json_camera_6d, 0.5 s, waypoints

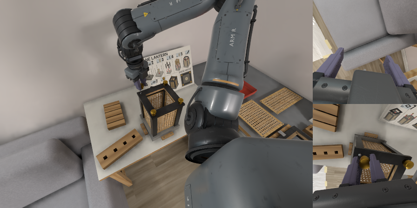R -74 -91 603, 7 54 84, 63 -67 38, 25. L -483 449 349, -25 53 81, 6 -83 56, 94. Base. Head -86 52. Camera 717, 0 -62 -79
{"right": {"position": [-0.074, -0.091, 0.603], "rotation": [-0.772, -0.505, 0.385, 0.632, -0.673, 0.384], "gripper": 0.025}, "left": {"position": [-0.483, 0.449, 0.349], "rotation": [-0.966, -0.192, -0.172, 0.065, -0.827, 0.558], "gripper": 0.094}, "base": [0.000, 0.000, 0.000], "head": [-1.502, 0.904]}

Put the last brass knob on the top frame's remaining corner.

{"right": {"position": [-0.079, -0.086, 0.598], "rotation": [-0.840, -0.427, 0.334, 0.538, -0.730, 0.421], "gripper": 0.000}, "left": {"position": [-0.483, 0.449, 0.349], "rotation": [-0.967, -0.192, -0.169, 0.066, -0.828, 0.557], "gripper": 0.094}, "base": [0.000, 0.000, 0.000], "head": [-1.500, 0.904]}
